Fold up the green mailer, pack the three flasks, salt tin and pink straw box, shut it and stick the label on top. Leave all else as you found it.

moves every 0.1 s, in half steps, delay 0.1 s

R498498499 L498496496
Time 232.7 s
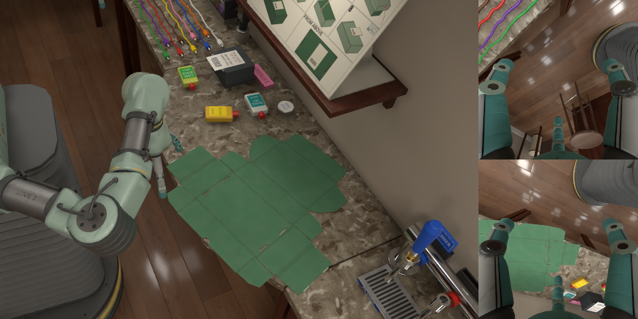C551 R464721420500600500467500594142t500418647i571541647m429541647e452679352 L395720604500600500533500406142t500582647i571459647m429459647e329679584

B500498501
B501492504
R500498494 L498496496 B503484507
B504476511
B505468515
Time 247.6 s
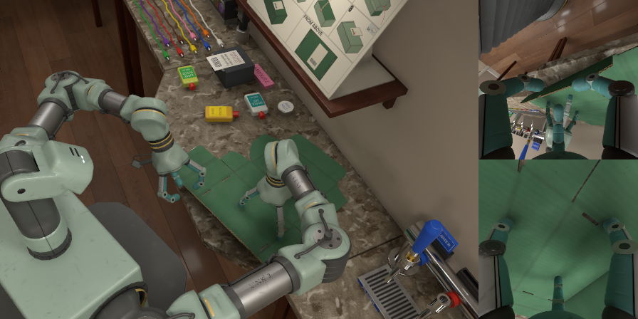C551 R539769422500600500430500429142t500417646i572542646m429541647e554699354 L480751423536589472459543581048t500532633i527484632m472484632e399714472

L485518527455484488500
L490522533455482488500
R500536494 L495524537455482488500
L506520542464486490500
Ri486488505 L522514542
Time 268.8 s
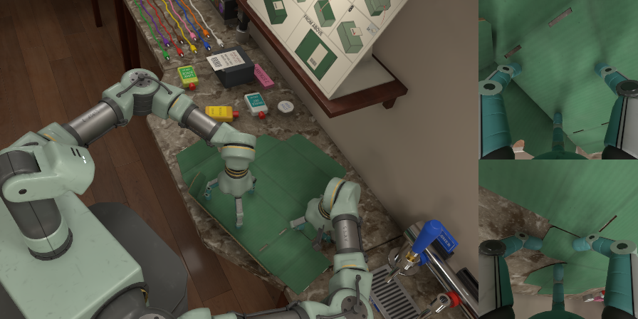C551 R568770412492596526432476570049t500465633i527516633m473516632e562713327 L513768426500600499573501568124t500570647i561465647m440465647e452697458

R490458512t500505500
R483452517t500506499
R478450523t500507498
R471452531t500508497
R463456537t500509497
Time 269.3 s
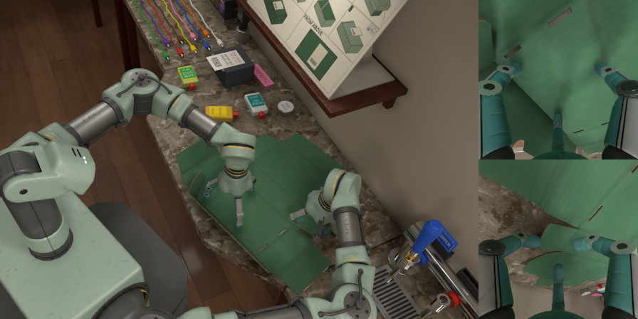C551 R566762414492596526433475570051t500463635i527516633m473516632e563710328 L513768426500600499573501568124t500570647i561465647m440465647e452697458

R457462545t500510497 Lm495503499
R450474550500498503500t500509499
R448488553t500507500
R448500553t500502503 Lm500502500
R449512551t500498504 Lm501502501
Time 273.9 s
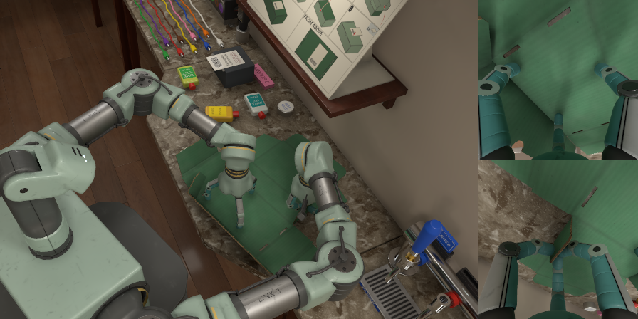C551 R563761421511599510432500573002t500485632i505502633m494503633e558701345 L514769426500600500573500568125t500570646i562464645m438466646e452698458

Rt500515488i477487475m522488477
R501498498t500516489i476487476m523488477
R498494496
R494490492
R489486488t500515488i476486475m523487476
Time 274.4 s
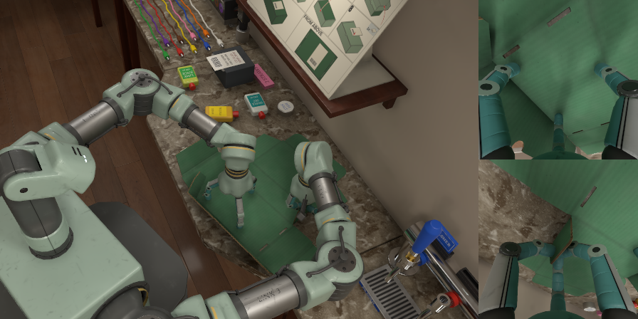C551 R563761421511599510432500573000t500488631i504503633m494503633e558701345 L514769426500600500573500568125t500570646i562464645m438466646e452697458

R483484483
R476482479i477486474
R468480476
R461482472
R455486467
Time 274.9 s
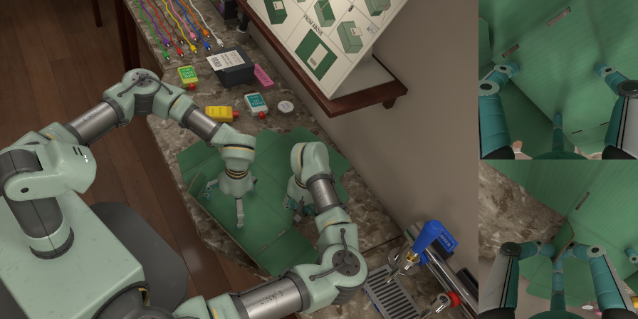C551 R560759419512599510432500573000t500488632i503502633m494503633e559700343 L514769426501600500574500568125t500569646i563463645m439464646e452697458

R450490466
R447498466
R447506466499500502500 L493526502
R449516467
R451524472
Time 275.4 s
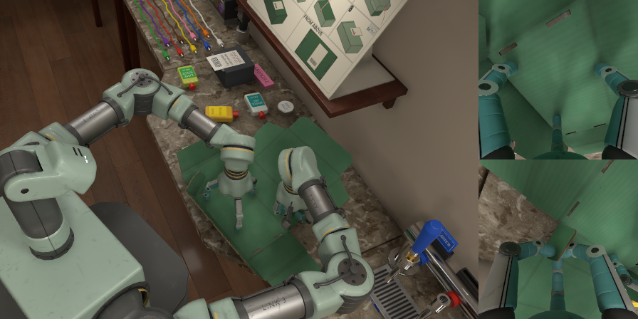C551 R552757413513599511433501574000t500487631i503502633m493502633e561700338 L513769426501600500574500567130t500569646i565462645m438460645e452698458

R455532475
R461538478
R469540481t500515491
R478538486
R486538491
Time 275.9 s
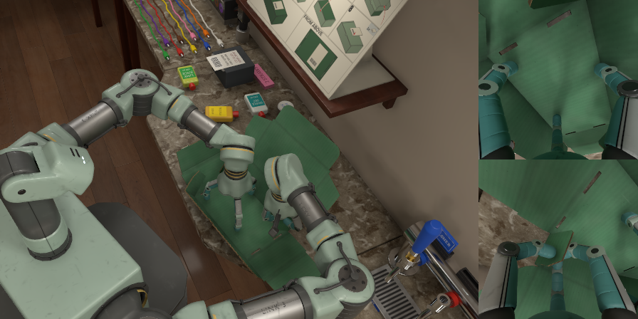C551 R545759408513599511433500574000t500487628i502504633m493502633e562701336 L513769426501600500574500567129t500569646i565463645m438461645e452698458

R494540495
R497542497
hold
hold
hold
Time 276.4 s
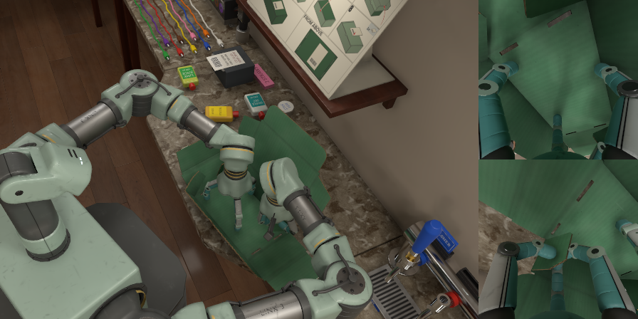C551 R543761407513599511433500574001t500488627i502505633m492503633e562703336 L513769425501600500574500567129t500569646i565463645m437462645e452698458

hold
L499510502
L498492499t500491502i484508503m513509503
L490470497499494502500t500479501i469517502m528518502
L478448495498490499500t500467499i456525497m543526497
R497528495 L465428507498478496500t500468496i460523491m541524491
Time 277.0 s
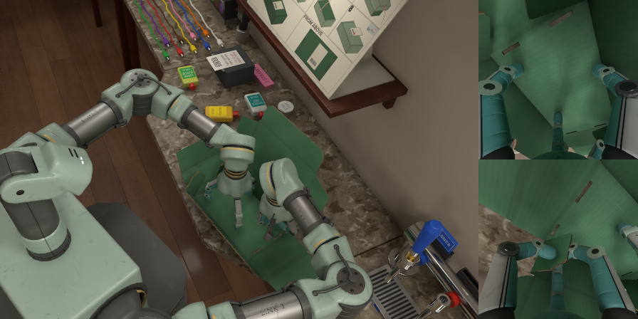C551 R543762408513599511433500574001t500488627i501505633m492503633e562704336 L513768425500600500574500568106t500561647i552470647m447469648e452697458

R486514488t500516491i479485475 L453416518496464492500t500471493i468518487m533519487
R483514486t500515491 L454426524498462490500t500523501i509495497m492495497
R485514487 L467452517t500524503m482490501
L484478510t500515503
Lt500495499
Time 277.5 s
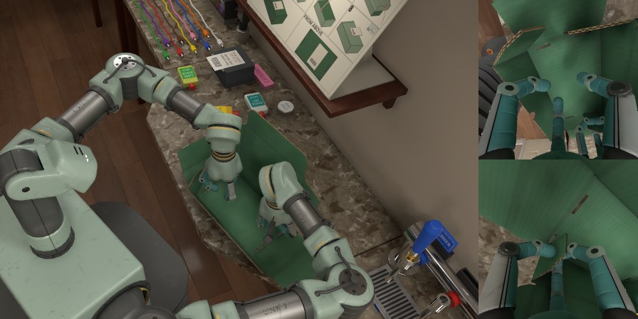C551 R543764407513599511432500574000t500487630i502503633m492502633e562705335 L506754428505600499559498581054t500550647i524486640m476486641e442690464

Lt500491499
R498498499500500500500 L498498499t500491495i500500499m500499499
Lt500488498i486508495m514508495
Lt500477494i474515487m526515487
Lt500473493i470517483m530517483
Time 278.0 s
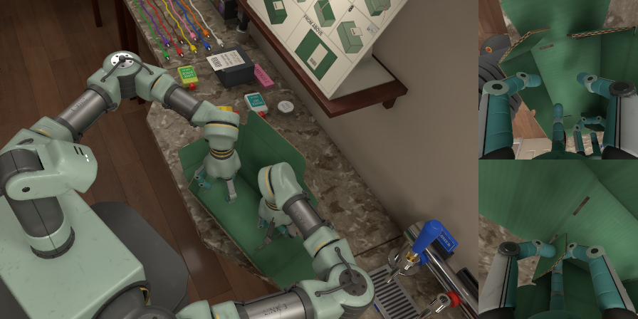C551 R543764407513598511432500573000t500487630i502503633m492502633e562705335 L505754429505600499558498582057t500539644i531483640m469482640e441690464

Lt500478489i481511488m519511488
Lt500515500i518490506m482490506
R494504495 L492490504500496497500t500522502i527484513m473484513
R488512490497500503500 L480474512498484493500t500522505i525484512
R483516486 L464458524498472490500
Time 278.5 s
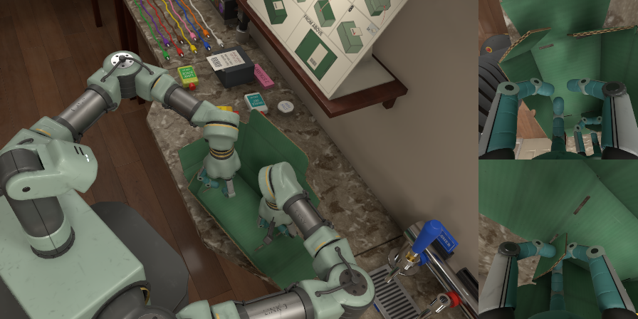C551 R543764407513598511432500573000t500487630i502503633m492502633e562704335 L505754429505600499558498582035t500530639i520489635m480489635e441690464

R479518485 L451448537496462489500
R480518486497500503500 L440446549495456488500i502499501
L435450558494452485500t500501500
Rt500516489 L432456563494452485500
R492514494 L429462566494450485500
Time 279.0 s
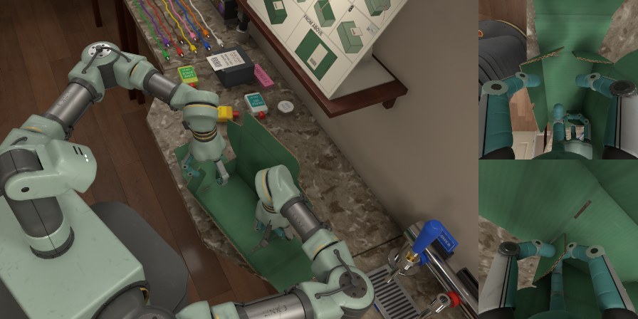C551 R541765405512599511432500573000t500487630i502503633m492502633e562706334 L496745436513599498536497593061t500539641i533480641m467481641e426688470

L426468566493450486500
L426474566493450486500
L427482564493452486500
L429492563493452486500
L433502558494452485500
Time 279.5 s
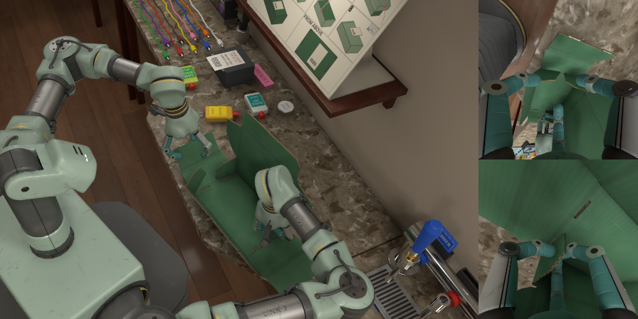C551 R541765405512599512432500573000t500487630i502503633m492502633e562706334 L483739450524597500502499600062t500539641i534480641m467481641e403689474

L437512549493450486500
L447524539495450488500
L456534528495450488500
Rm525488477 L463544519495452488500
L468552513495452488500
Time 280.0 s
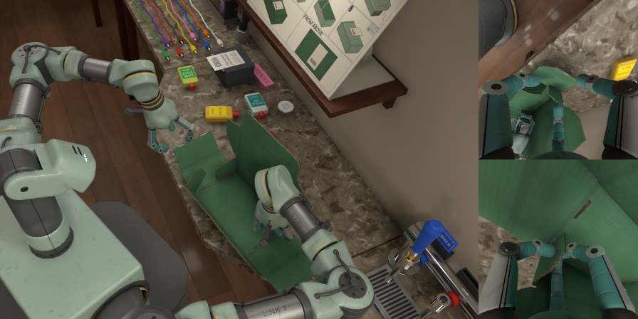C551 R540765405512599511432500573000t500487630i502503633m492502633e562706334 L471742460532595506468505595062t500539641i534480641m467481641e384695473

L474552507495454488500
L479550500495458490500
Rt500516488 L486540498496468492500
L491524498
L496510499500490497500
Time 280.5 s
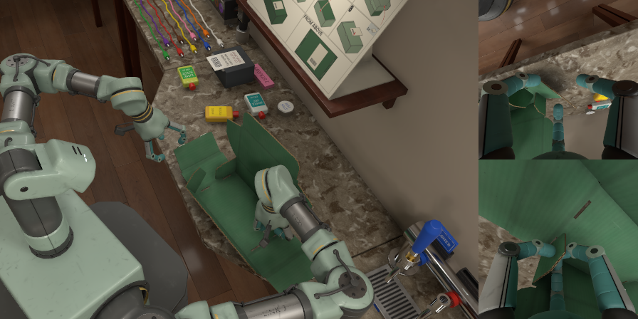C551 R540765405512599511432500573000t500487630i502503633m492502633e562706334 L466752462536592513442512580062t500539641i534480641m467481641e376702471

Rm525489477
hold
hold
R495516493 L495494503
R495518493 L491492511
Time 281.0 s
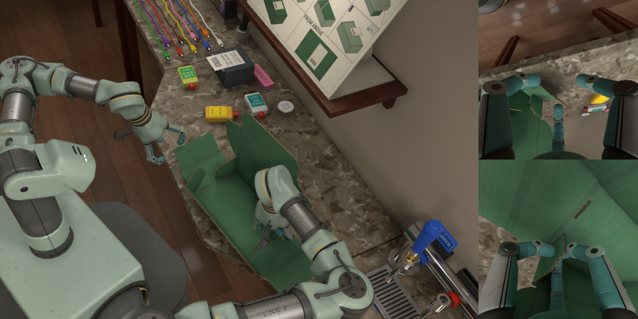C551 R540765405512599512432500573000t500487630i502503633m492502633e562706334 L465753462537592514438513578062t500539641i534480641m467481641e375703471

L487492515
Rt500516490m525488476 L487496515
L491500511
L495500506
hold
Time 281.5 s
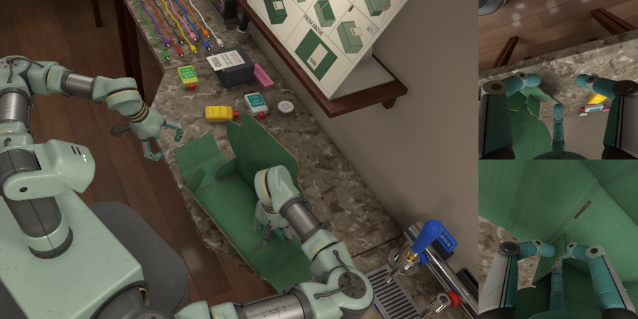C551 R540765405512599512432500573000t500487630i502503633m492502633e562706334 L463753465537592514438513578062t500539641i534480641m467481641e373702470

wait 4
L500496497
L501496496
hold
hold
hold
L495516512500502500500
L492536525
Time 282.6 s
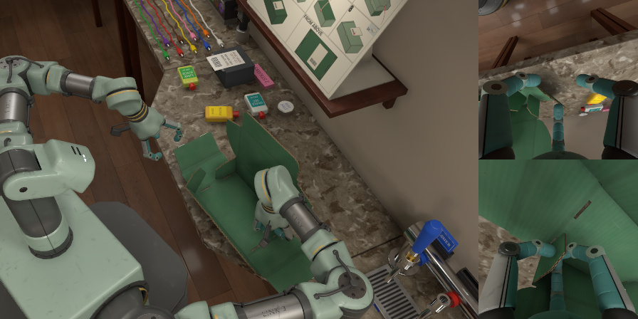C551 R540765405512599512432500573000t500487630i502503633m492502633e562706334 L463753465537592514438513578062t500539641i534480641m467481641e372702470

L494554526e491514495
L500562518500502500500
L505560507
R495518493 L510552495
L521530476
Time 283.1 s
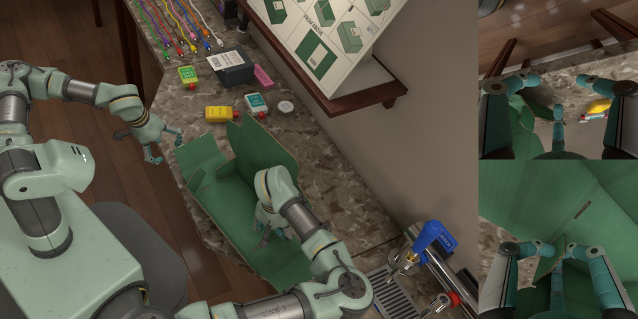C551 R540765405513599512432500573000t500487630i502503633m492502633e562706334 L463764469537592513439513578062t500539641i534480641m467481641e371705469

L533506455
L544478438
L550458432
L554438430501500498500
L552428426503500497500
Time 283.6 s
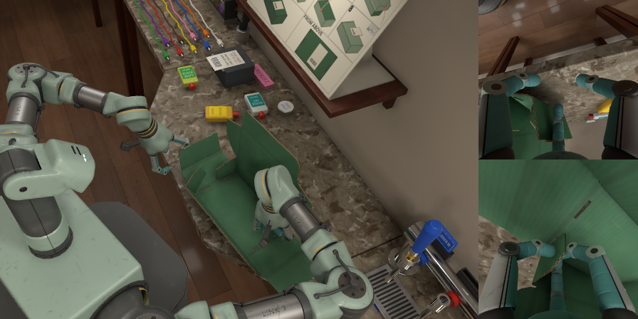C551 R540765405512599512432500573000t500487630i502503633m492502633e562706334 L470763460537592513439513578062t500539641i534480641m466481641e379708471

L542436413502500494500m500499501e579480515
L531456401504500493500
L533478399505500488500
L540492409506502487500m500499500
L545498428505504488500
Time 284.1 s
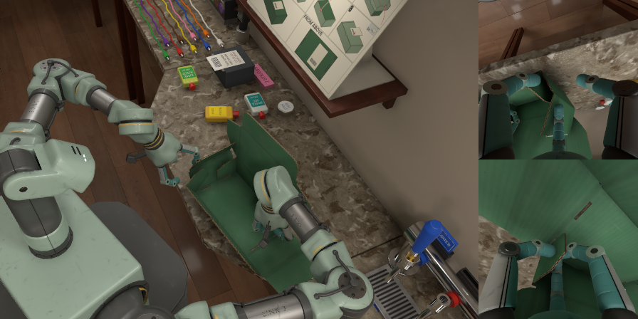C551 R540765405513598512432500573000t500487630i502503633m492502633e562706334 L478753443542589516440514579063t500539641i534480641m465482641e395705473

L547500451504508495500m502497500
L560498485503510503500m503496500
L573498512502512510500m502495500
L570502520503514515500m501494501
L555508512502516520500m500494501e556482495
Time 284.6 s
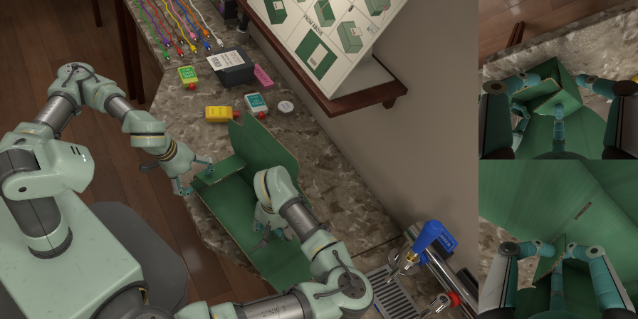C551 R540765405513598512432500573000t500487630i502503633m492502633e562706334 L489753437544588516444513582061t500539641i534481641m468483640e409707473

L541518498501518524500m499494501e558484494
L533526489498518527500e560488491
L527534484497518529500e560494488
L524536484497516526500m499498502
L515528489497512519500i498499500m499499502
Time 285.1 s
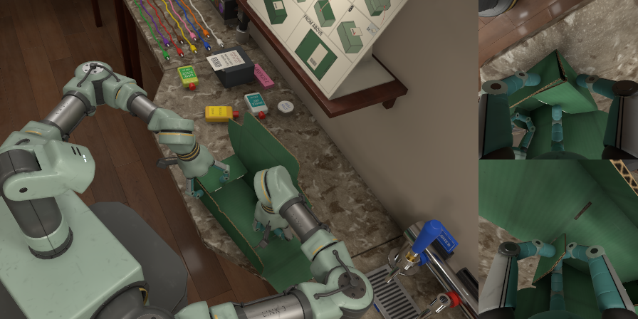C551 R540765405513599512432500573000t500487630i502503633m492502633e562706334 L496757436531595511453505588064t500540641i535481641m467478640e421704471

Lt500498500m499500502
Lt500495499i497499499m500501500
L504506498500502503500t500494499m500502500
Lt500493499m501503500
Lt500492499m501503500
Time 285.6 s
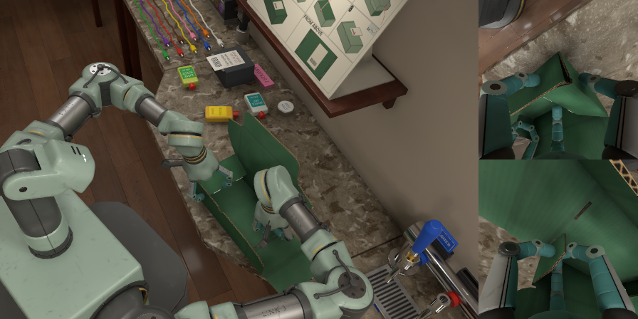C551 R540765405513599512432500573000t500487630i502503633m492502633e562706334 L497759435525596509456503590067t500543641i534480640m465477642e426704470

Lt500491499m501503500
Li498500500m501504499
Lt500490498m502504499
Lt500490498
Lt500490498i498500501
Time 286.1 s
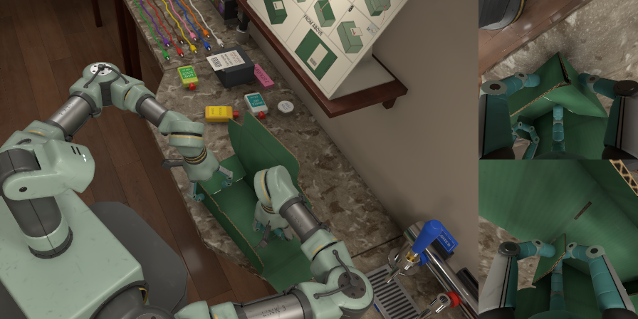C551 R540765405513599512432500573000t500487630i502503633m492502633e562706334 L497760435524597510456502590065t500541641i534480640m465480641e426703470

Lt500493499i498501500m503503497
L500508500501504498500t500497500i499501500m505503494
L495518503503508497500t500498500
L490526505504510498500m505502494
L486530507503510500500t500494499i495503499m503502500
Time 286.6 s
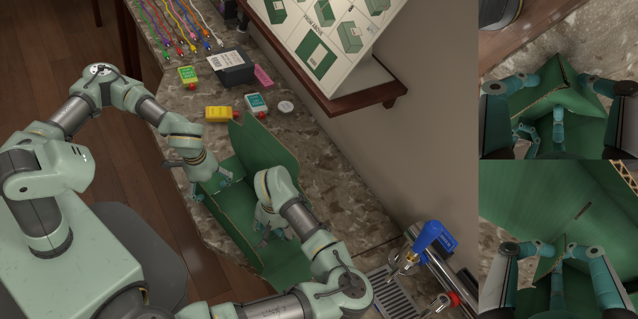C551 R540765405512599512432500573000t500487630i502503633m492502633e562706334 L497761435526596510459502591062t500541642i534480640m469482636e426704470

L482528509503508500500t500493498i492505498m505503500
L482522509502506501500m504502502
L482516509502506501500m505502500
L482512509502506501500i497502499
L484510507502506501500
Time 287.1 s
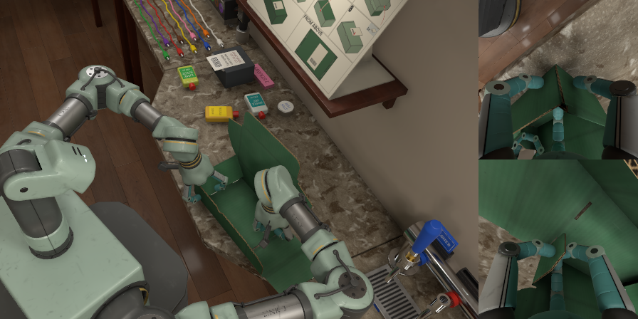C551 R540765405512599511432500573000t500487630i502503633m492502633e562706334 L494765436526596510464500593051t500534640i529483639m472483636e422707470

L484508507502506501500t500498498i497502498m504503497
Li497502497
L490502502m504503496
hold
L494500500500500500500m505504497
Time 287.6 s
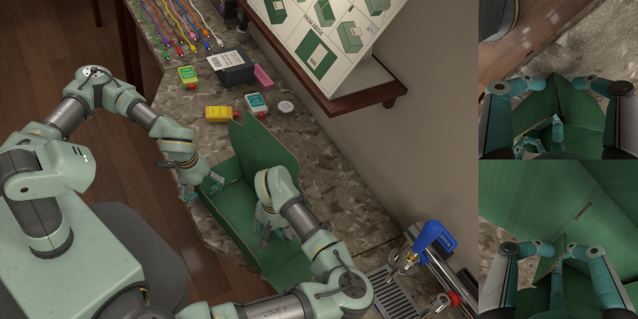C551 R540765405512599511432500573000t500487630i502503633m492502633e562706334 L492767437526596510467499594047t500532638i526485636m472482635e419707471

L496500502
hold
hold
R498498499500500500500 L498498499500500500500
hold
Rt500516489
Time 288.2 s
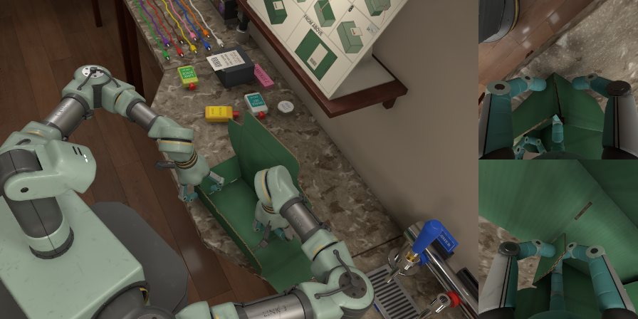C551 R540765405512599511432500573000t500487631i502503633m492502633e562706334 L492767437526596510467499595047t500532638i525486636m472483634e419707471

Lt500498497i499501497m505504496
R498500499
R498504499 L497498500t500498496i498501496m505504497
R498512496499500502500 L493502505502500501500t500497495i496501496m506504498
R497518495497502503500 L488504508500502503500t500497497i497501497
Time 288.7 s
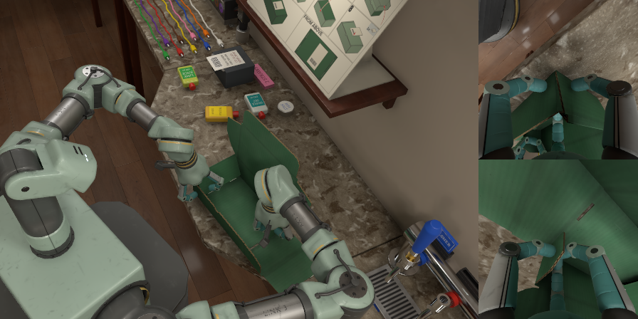C551 R540765405512599512432500573000t500487631i502503633m492502633e562705334 L492767437526596510467499595041t500530634i524487633m476485631e419707471

R497518495 L485506508500504503500
L484506507
hold
L490504502502502501500t500498500i497502500m507506498
L492502501t500497499i497502499m508506497
